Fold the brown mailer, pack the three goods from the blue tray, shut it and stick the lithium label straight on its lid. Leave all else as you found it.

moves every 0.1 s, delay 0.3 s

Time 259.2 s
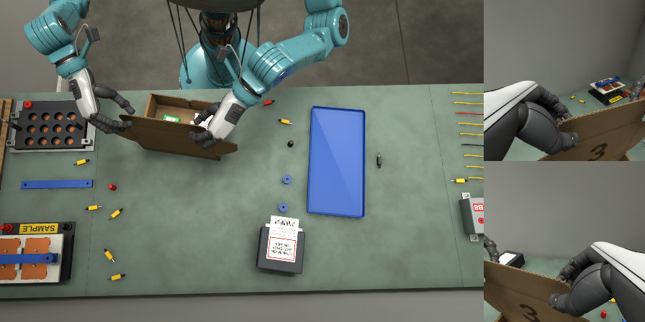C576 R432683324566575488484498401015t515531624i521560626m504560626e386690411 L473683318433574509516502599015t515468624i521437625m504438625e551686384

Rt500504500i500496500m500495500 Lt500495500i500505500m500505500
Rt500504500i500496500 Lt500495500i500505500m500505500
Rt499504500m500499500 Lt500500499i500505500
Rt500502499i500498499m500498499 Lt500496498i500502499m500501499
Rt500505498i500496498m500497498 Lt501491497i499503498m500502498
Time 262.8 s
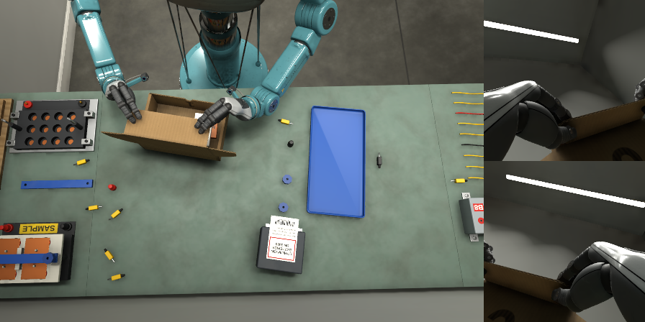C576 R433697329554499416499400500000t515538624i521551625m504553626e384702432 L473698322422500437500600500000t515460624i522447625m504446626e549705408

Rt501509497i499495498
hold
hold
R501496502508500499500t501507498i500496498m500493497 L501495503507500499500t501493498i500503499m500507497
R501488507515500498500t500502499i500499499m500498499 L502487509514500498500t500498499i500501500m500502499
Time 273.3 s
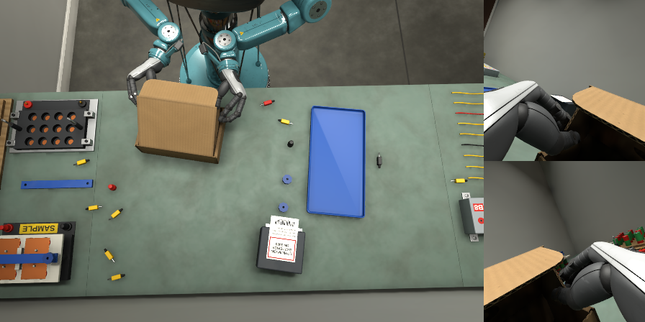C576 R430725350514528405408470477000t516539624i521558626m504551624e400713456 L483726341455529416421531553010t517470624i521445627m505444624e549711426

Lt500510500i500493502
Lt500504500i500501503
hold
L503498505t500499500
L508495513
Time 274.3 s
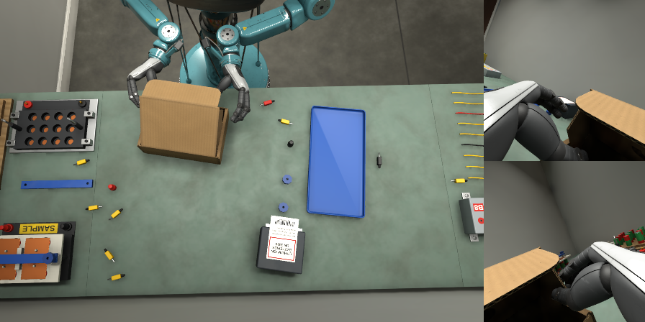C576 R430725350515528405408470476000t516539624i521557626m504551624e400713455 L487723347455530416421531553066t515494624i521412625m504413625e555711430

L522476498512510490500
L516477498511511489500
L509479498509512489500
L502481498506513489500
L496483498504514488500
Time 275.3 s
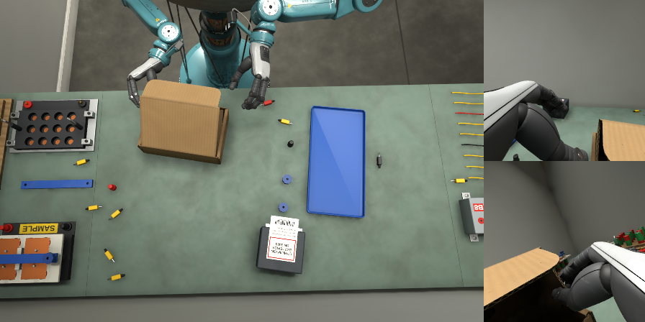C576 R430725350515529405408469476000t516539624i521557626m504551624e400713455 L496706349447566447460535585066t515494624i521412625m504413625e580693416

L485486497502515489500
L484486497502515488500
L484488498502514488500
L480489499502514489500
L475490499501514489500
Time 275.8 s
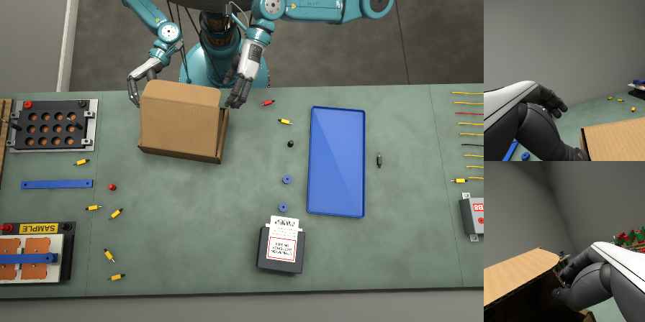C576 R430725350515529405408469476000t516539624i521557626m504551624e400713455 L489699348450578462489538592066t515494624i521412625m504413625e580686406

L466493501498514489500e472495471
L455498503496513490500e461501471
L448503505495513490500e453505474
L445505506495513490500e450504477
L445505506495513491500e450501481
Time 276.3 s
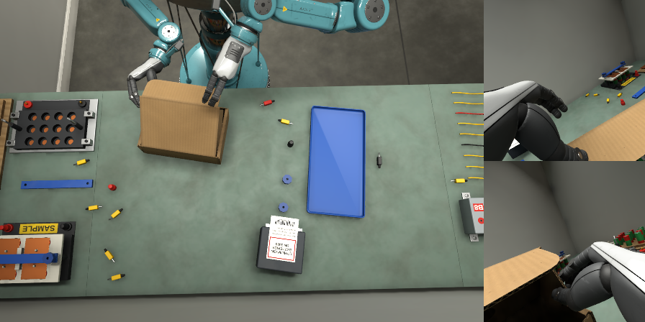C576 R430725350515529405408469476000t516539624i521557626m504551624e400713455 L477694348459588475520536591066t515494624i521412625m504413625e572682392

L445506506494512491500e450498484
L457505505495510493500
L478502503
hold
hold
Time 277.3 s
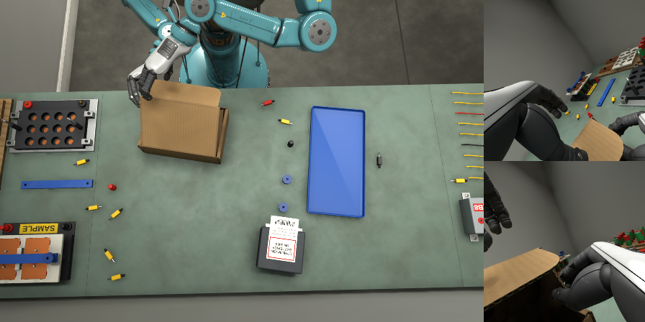C576 R430725350515529405408470476000t516539624i521556626m504551624e400713455 L444697352471592474551538577066t515494624i521412625m504413625e542682379

L500517497498500500500
L500515497
L500510497499500500500
L500505499e501500499
hold
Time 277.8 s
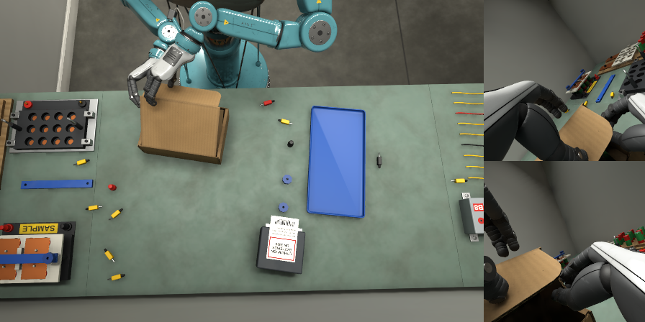C576 R430726350515529405408470476000t515538624i521556626m504550624e400713455 L445708352471590469550542576066t515493624i521412625m504413625e544688384

hold
hold
hold
Rt499506498i500493497
Rt500502499i500498499m500499500
Rt500499500i500501500m500501500
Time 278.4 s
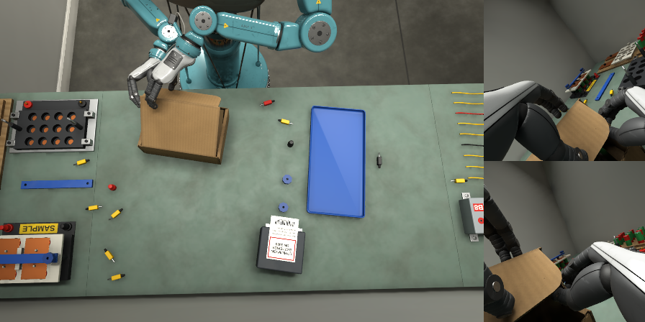C576 R430726350515529405408469476001t515538624i521557626m504551624e400713455 L444710351471590468550543575066t515494624i521412625m504413625e544688384

Rt500499500i500501500m500502500
Rt499498500i500502500m500503500
Rt499497500i500502500m500503500
Rt500494500i500505500m500508501
Rt500489500i500512500m500513501
Rt500485500i500515500m500516501
Rt500483500i500517500m500517501
Rt500482500i500516500m500518501
Rt500481500i500517500m500520500
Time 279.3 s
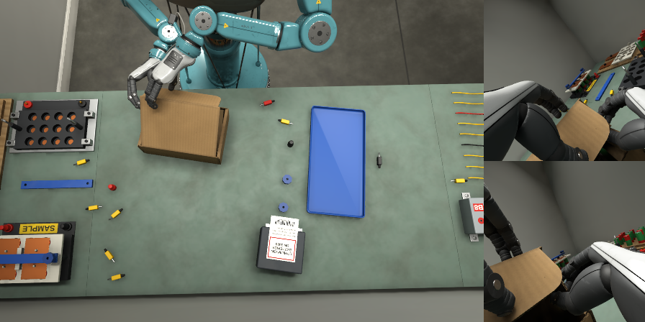C576 R430726350515529406408469476015t515531624i521564626m504559624e400713455 L444710351471590468550543575066t515494624i521412625m504413625e544688384

Rt500485500i500513500m500517500
hold
hold
hold
R500500502
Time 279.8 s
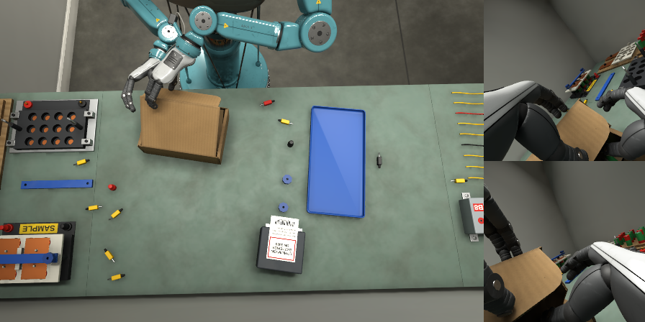C576 R430726350515529406408469476069t515505625i521589626m504588625e400713455 L444710351471590468550543575066t515494624i521412625m504413625e544688384

R498497510
R496494519
R494492521501498501500
R491493516503496501500
R485495505506492502500
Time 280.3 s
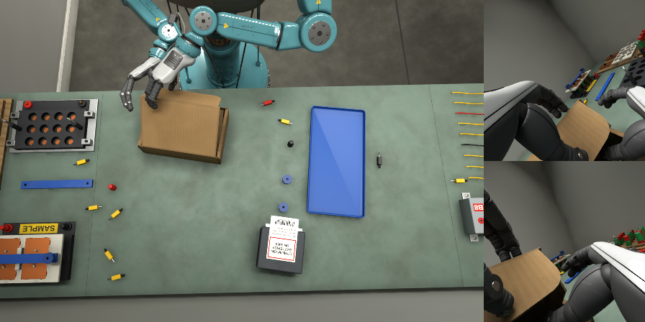C576 R430725351515529406408469476076t515501624i521592626m504592625e400713457 L444710351471590468550543575066t515494624i521412625m504413625e544688384

R481496495509488503500
R479496489510485504500
R479496488511484504500e454478491
R479496488511485504500e454474487
R480496487511485504500
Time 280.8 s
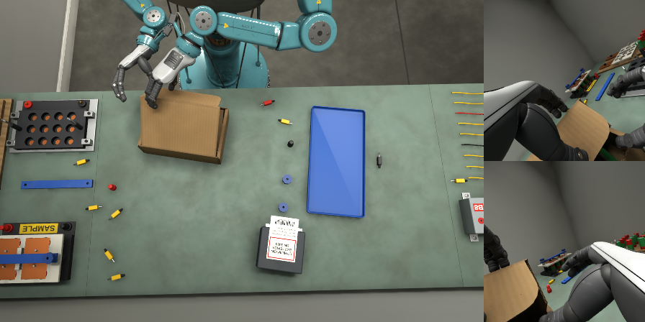C576 R424723357524537410412469463076t515501624i521592626m504592625e388710463 L444710351471590468550543575066t515494624i521412625m504413625e544688384

R483498486511485504500
R486499485511485504500
R489501485510484504500
R492502485508483503500
R495503485507482502500
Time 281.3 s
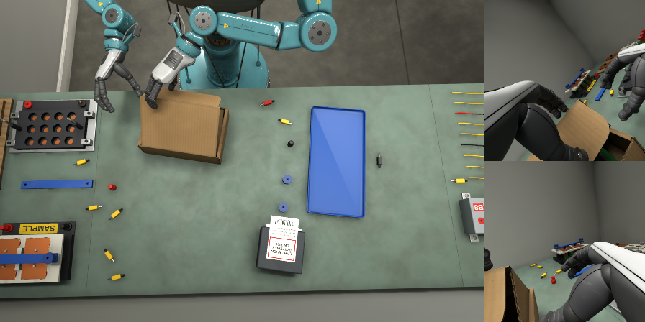C576 R415722351543556429428473436076t515501624i521592626m504592625e366697457 L444710351471590468550543575066t515494624i521412625m504413625e544688384

R497504485506482502500
R499505485505481502500
R502506484505481502500
R504506483505481502500
R505506483505482502500
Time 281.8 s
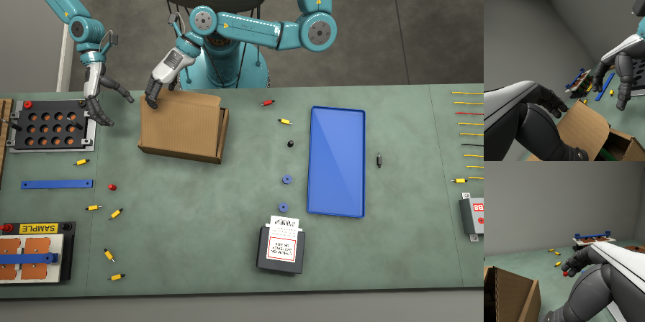C576 R412723344558567453453480414076t515501624i521592626m504592625e354683446 L444710351471590468550543575066t515494624i521412625m504413625e544688384

R505506484504483502500
R505506484504484502500
R504506484504483502500
R503506483505482503500
R503506482505482503500e536471452
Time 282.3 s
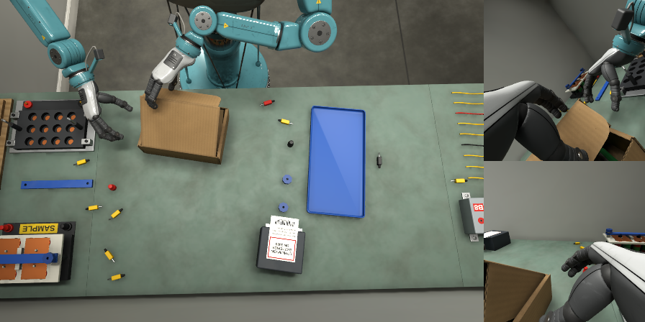C576 R414727337567572480485487402076t515501624i521592626m504592625e352667427 L444710351471590468550543575066t515494624i521412625m504413625e544688384

R504506482505482503500e539491461
R505508484505481503500e540507470
R506509486505481503500e544519474 Lt499500500
R510513491504486502500e539526483
R514516495502492501500e530527492
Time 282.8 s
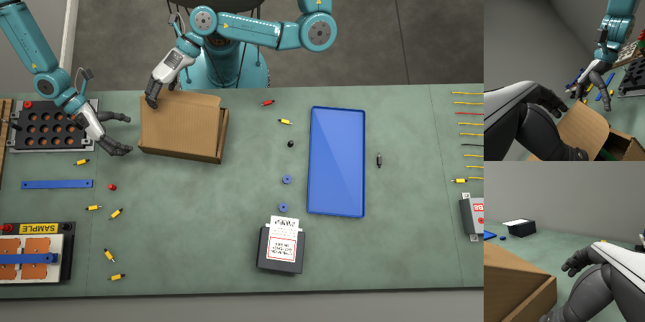C576 R416730329566574506516494401076t515501624i521592626m504592625e367651402 L444710351471590468550543575066t515494624i521412625m504413625e544688384

R515519500e518523499
R515518503e508515502
R514512506e498506503
R512506507e492499503
R507500505e492496502 L500504497
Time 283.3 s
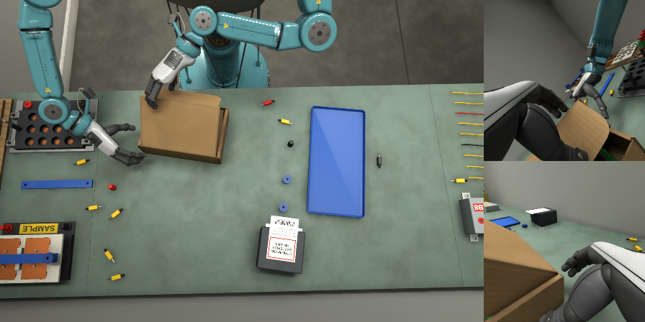C576 R422737326561575524537500407076t515501624i521592626m504592625e384663394 L444710351471590468550543575066t515494624i521412625m504413625e544688384

Re496498501 L499508493
R501499500 L499511489501500500500
L498510488502500500500
L498508486504500500500
L497507485507500499500t500499500
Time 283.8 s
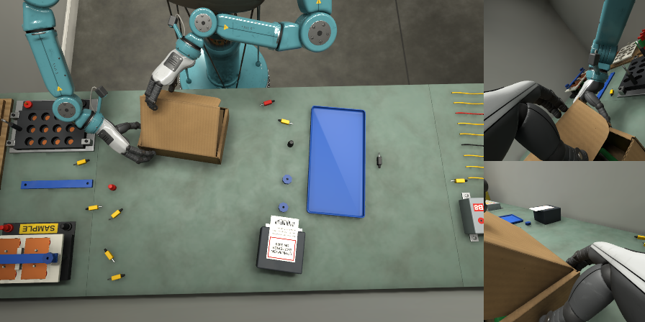C576 R427740328561576524536500407076t515501624i521592626m504592625e382663396 L444712349471590469550542576066t515494624i521412625m504413625e544688384

L498507486511500498500
L498508489515500497500
L499509493514500498500
L500511497510500499500t499497500
L500512501
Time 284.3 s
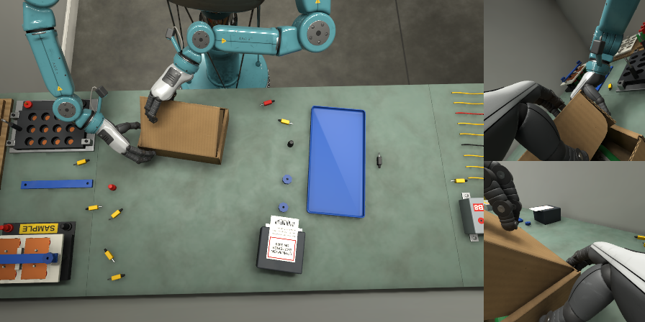C576 R427740328561576524536500407076t515501624i521593626m504592625e382663396 L443716344472594478551533580067t515495624i521412625m504413625e542686382

Ri500499499 L501513505497500500500i501501500
L501515508493500501500e504510508
L501515508493500501500t498496501i501503501
L501515507496500500500m501501500
L501514506498500500500t498497501m501500500
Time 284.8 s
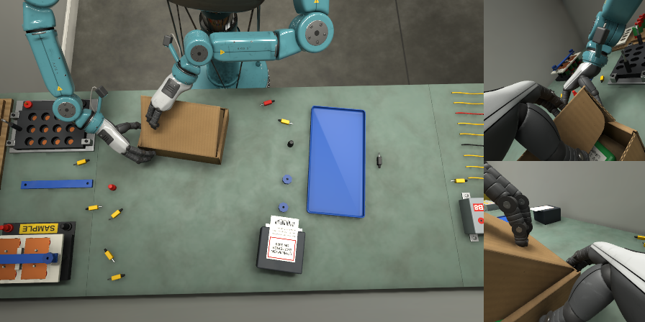C576 R427740328561576524536500407076t515501624i521593625m504592625e382663396 L443720343474596491551522583069t516495624i521411625m504412625e541685381

L500512504t500491500i500506500m500502500
Ri499499501 Lt500492500m500503500
Li499505500
hold
hold
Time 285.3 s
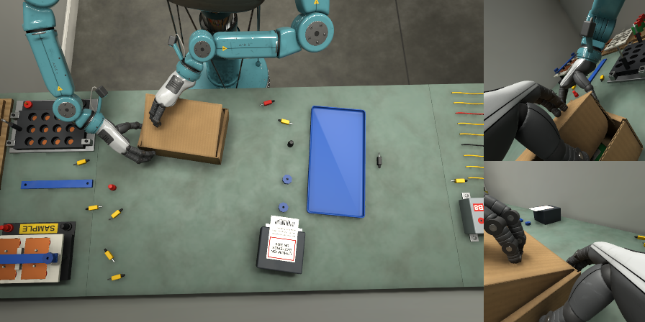C576 R427740328561576524536500407076t515501624i521592625m504592625e382663396 L444725346472594482550530581069t515496625i522411625m504411625e542689385

L501500500505500498500t500496500i500502500m500502500
Ri501500500 L502497500508500497500t500499500i500501500m500501500
L502498501508501498500t500501500i500499500m500499500
L502500503507501499500t499502500i500499500m500499500
L503502504507500498500t499501500i500499500m500499500
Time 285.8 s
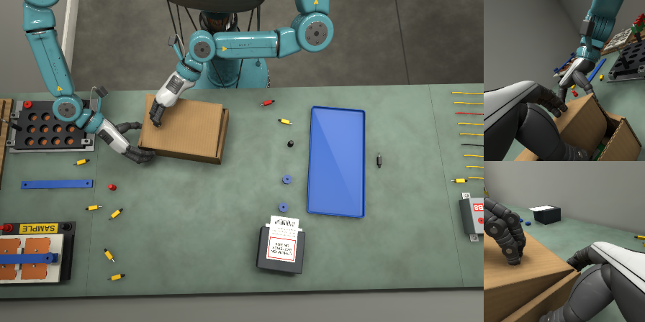C576 R427740328561576523536500407076t515501624i520592626m504592625e382663396 L444725346472595484550528582067t516494625i521412625m504411625e542689384

L503504504508500498500t498501500i500499500m500499500
L502506504509500498500t498506500i500494500m500496500
L502507505510500498500t499507500i500494501
L502507504511500498500t500504499i500495500m500497501
L501508502513500498500i500499500
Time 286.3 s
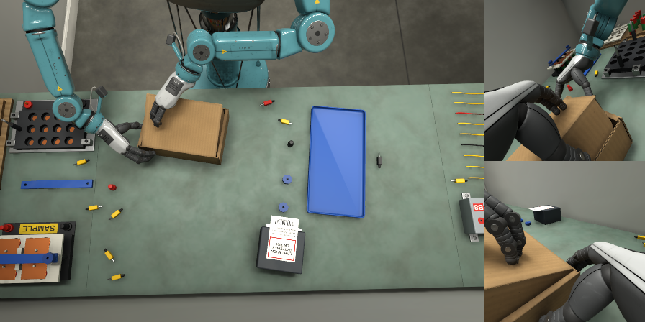C576 R427740328561576524536500407076t515501624i521592625m504592625e382663396 L445725347475597496551517585076t516498625i521407625m504405624e542686382

L501508500513500498500i500501500m500501502
L500507499511500498500t500501500
L500506499508500498500i500501500
L499506500506500498500m499502501
L500506501504500499500m499503500
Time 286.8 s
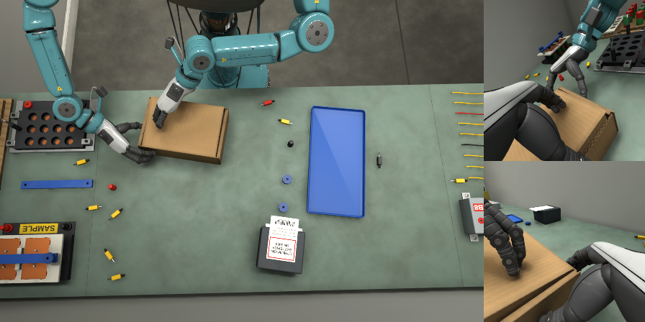C576 R427740328561576524536500407076t515501624i521592625m504592625e382663396 L446727349477596516551498586086t515503624i521402625m505400625e540684380

L500507501e499498498
hold
L501507502
Lm499502501
hold
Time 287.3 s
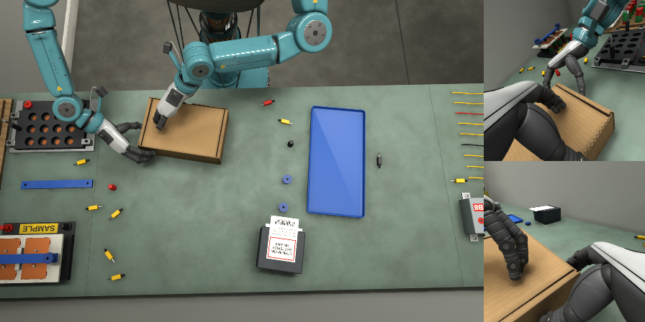C576 R427740328561576524536500407076t515501624i521592625m504592625e382663396 L445728348478595521551492586086t515504624i521403625m504402625e539683379

Lm499503502
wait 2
R494500495 L501494503500500499500
R488498491 L501482503497500499500
R482486492 L500471502494500501500
R478471495 L500470502494501501500m500499499
R473459497e474472505 L499480502
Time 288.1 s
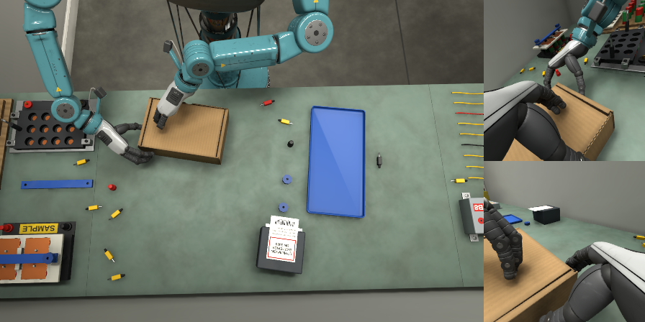C576 R425739326561576524536500407076t515501624i521592625m504592625e384665395 L446725349479596519551494586085t515504624i521403625m504404626e540682378

R474458499 L499493500499500500500m501498499
R483472499 L500500500
R494489500
hold
hold
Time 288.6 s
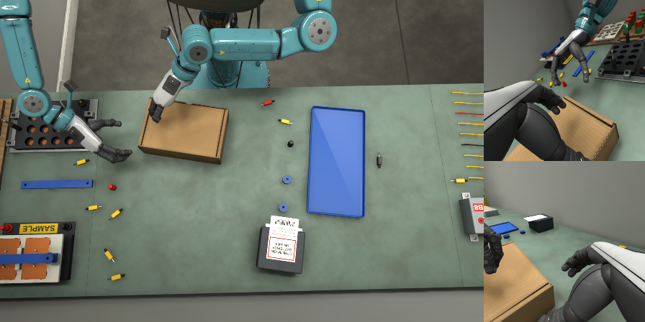C576 R414723325561576523536499407076t515501624i521592625m504592625e376655397 L445717349478597514551500586086t515504624i521403625m504403626e541679377

hold
R495497510496502503500 L515499494496498500500t500494500i500506500m500505500
R490493521491504506500 L530498487492495500500t500488500i500512500m500511500
R486488528488506508500 L539497483490493500500t500488500i500512500m500512500
R485487532487507509500 L543496481489493500500t500489500i500512500m500512500e537497509
R485487535486507510500 L547497478488493500500t500489500i500512500m500512500e540496511
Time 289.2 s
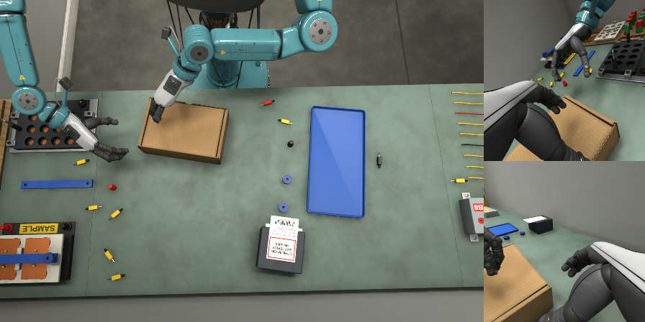C576 R413722326560577522536499407076t515501624i521592625m504592625e371651399 L447717348478597512550501586084t515503624i521404625m504403625e543680378

R485487536485507510500 L549497478487492500500t500489500i500512500m500512500e540496514
R486488537485507509500 L549497478487492500500t500490500i500511500m500512500
R485487536486507509500 L549497478487492500500t500491500i500505500m500505500
R485487536486507510500 L549497478487492500500t500497500i500503500m500504500
R485488535486507510500 L549497478487492500500t500497500
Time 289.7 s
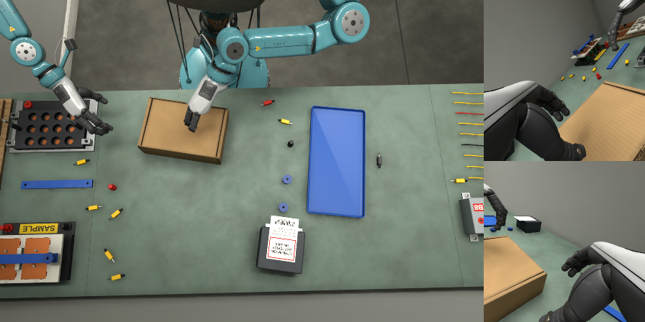C576 R404716341547588494525480405076t515501624i521592625m504592625e350640420 L470715337477597489539520590046t515485624i521424625m505423626e562679383

R486489535485507509500 L549498477488491500500t500496499i500504499m500503499e528493520
R485489535485507509500 L549498477488491500500t500499500i500501500m500501500e525492519
R484489536485508510500 L549498477487492500500t500495499i500503499m500502499e522494519
R484489535486508510500 L549498478487492500500t500500501i500499500m499500500e520496520
R487490529488506508500 L549498478487492500500e516497518
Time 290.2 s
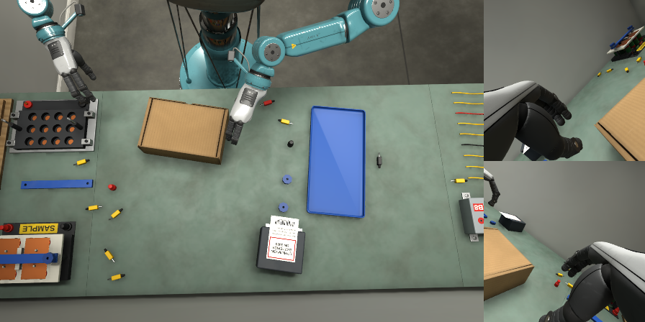C576 R394709360527589462518457411076t515501624i521592625m504592625e339643453 L498713323481590462524542588029t515476624i521432625m505431625e581676396

R493495516493503504500 L549498478487492500500i500498501
L548499477487492500500t500501500
L548498476487491500500
L549498477487491500500
R500500500 L549498478487492500500e502504508
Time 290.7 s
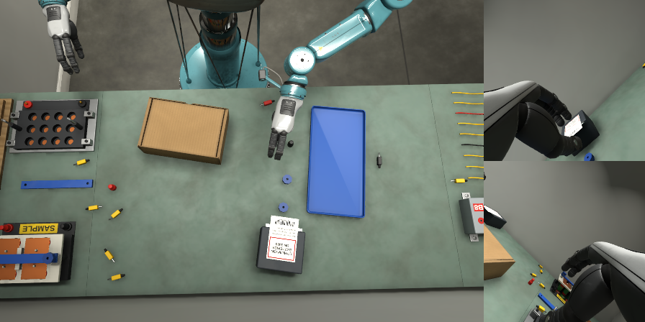C576 R388704373511582444515443420076t515501624i521592625m504592625e339643469 L522711312487580442514560579029t515476625i521431625m504431625e589674403

L541499481489493500500
L523499489
hold
hold
hold
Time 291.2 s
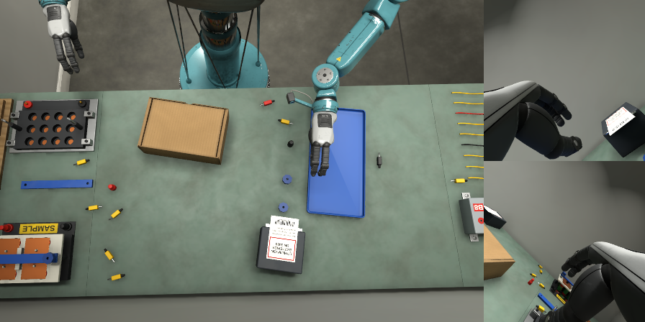C576 R388704373511582444515443420076t515501624i521592625m504592625e339643469 L547710300496566425503575566030t515476625i521430626m504431625e591676409

hold
hold
hold
L499500499
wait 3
B500500497
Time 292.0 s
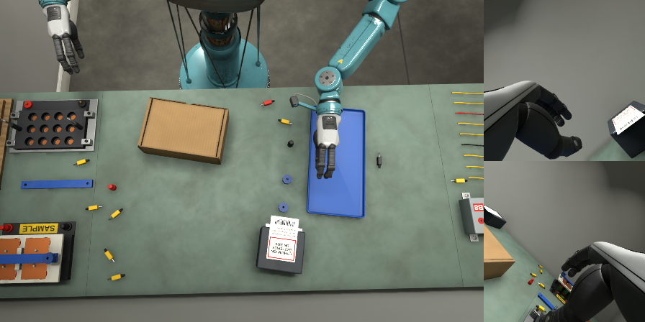C576 R388704373511582444515443419076t515501624i521592625m504592625e339643469 L548710299497564424502576564030t515476625i521430626m504431625e590677409

B500500485
B500500470
B500500462
L500499500 B500500467
B500500483
hold
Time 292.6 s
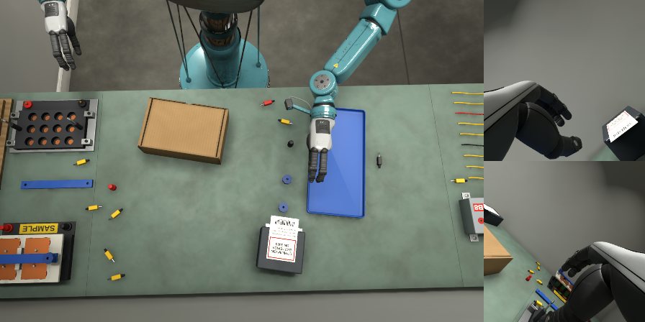C576 R384704377509582443512443419076t515501624i521592625m504592625e340643475 L541710296494564424505576564030t515476625i521430626m504431625e588677404

hold
hold
hold
L499515492
L498531484
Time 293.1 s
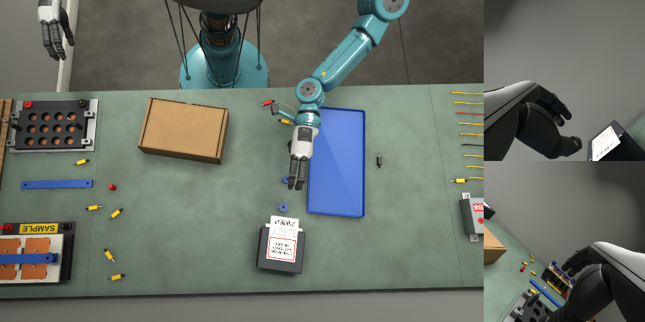C576 R379704382505582443507443418076t515501624i521592625m504592625e341643483 L531710292489564424509576564030t515476625i521430626m504431625e584677397

L497539481
L497538481500499500500
L497533481e470517488
L497527480e471510485
L497518479
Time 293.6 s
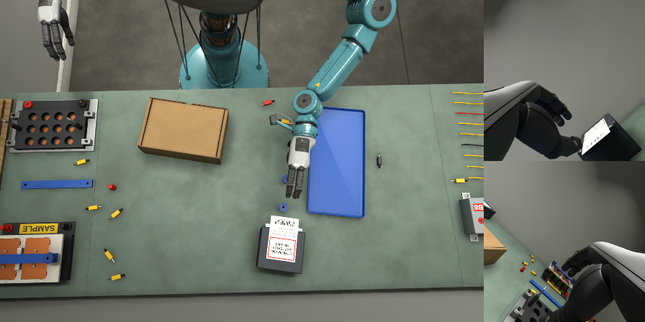C576 R379704382505582443507443418076t515501624i521592625m504592625e341643483 L530722286489564424509576564030t515476625i521430626m504431625e574686394

L497511480
L498505482
L498502484
L498501484
L498500486
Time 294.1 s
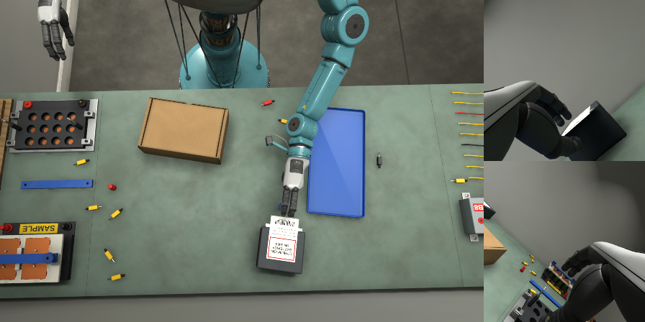C576 R379704382505582443507443418076t515501624i521592625m504592625e341643483 L528732276490564424509577564030t515476625i521430626m504431625e561689386

L499500491
hold
hold
L500499500
hold
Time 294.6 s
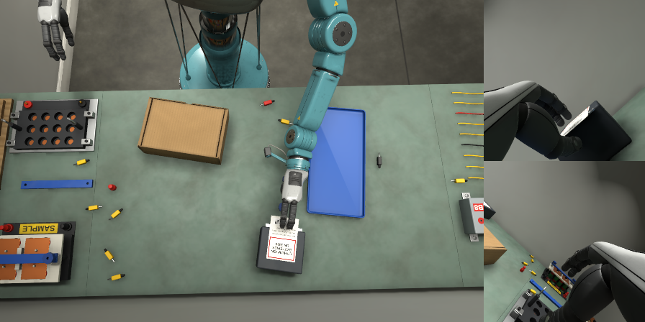C576 R379704382505582443507443418076t515501624i521592625m504592625e341643483 L527733270490565424509576564030t515476625i521430626m504431625e554687381

hold
Lt500494500i500506500m500504501
hold
Lt500494500i500506500m501505500
Lt500495500i500506500m500506500
Lt500495500i500506500m500506500
